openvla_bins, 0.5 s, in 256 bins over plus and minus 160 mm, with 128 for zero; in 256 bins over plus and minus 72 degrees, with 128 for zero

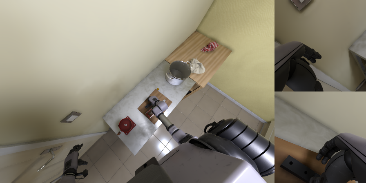R 144 118 974, 0 36 93, -51 -80 31, 39, tips 15 20 124, 23 74 125, 5 74 125, -11 40 66, -27 38 59. L -365 422 615, 0 36 93, 53 79 -31, 96, tips 15 12 123, 26 -105 124, 5 -106 125, -16 -106 122, -40 -102 103. Base. Head -32 69. Camera 1005, 0 -36 -93

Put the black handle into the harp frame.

131 133 130 128 128 128 70 128 135 128 128 123 128 128 122 128 128 128 128 128 128 128 128 128 128 128 128 128 255 128 128 128 128 128 128 128 128 128 128 128 128 128 128 128 128 128 128 128 128
